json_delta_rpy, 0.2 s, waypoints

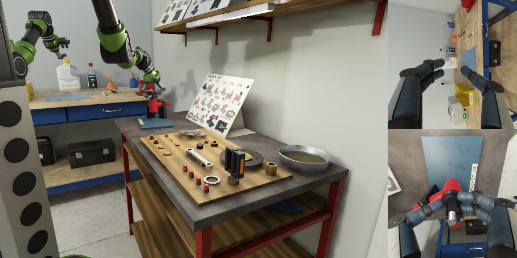R 669 -93 990, 1 1 -100, -68 74 0, 22, tips 0 -23 129, 12 17 129, -12 17 129. L 611 414 1241, 89 33 -30, -29 -10 -95, 30, tips 0 24 145, 12 -23 146, -12 -23 146. Base. Camera -504 -705 1223, 91 29 -30, 31 -95 1

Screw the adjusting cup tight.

{"right": {"position": {"x": -2.5, "y": -0.4, "z": 1.0}, "rotation": {"roll": -0.2, "pitch": 0.0, "yaw": -0.2}, "grip": 0.19, "thumb": {"thumb_x": 0.0, "thumb_y": -1.5, "thumb_z": 0.0}, "index": {"index_x": 0.0, "index_y": 2.0, "index_z": 0.0}, "middle": {"middle_x": 0.0, "middle_y": 2.0, "middle_z": 0.0}}, "left": {"position": {"x": -0.6, "y": 0.1, "z": 0.4}, "rotation": {"roll": 0.1, "pitch": 0.0, "yaw": 0.0}, "thumb": {"thumb_x": 0.0, "thumb_y": -0.4, "thumb_z": -0.1}, "index": {"index_x": 0.0, "index_y": -0.4, "index_z": 0.1}, "middle": {"middle_x": 0.0, "middle_y": -0.4, "middle_z": 0.1}}, "base": {"forward": -0.1, "left": -0.1, "turn_left": 0.0}}
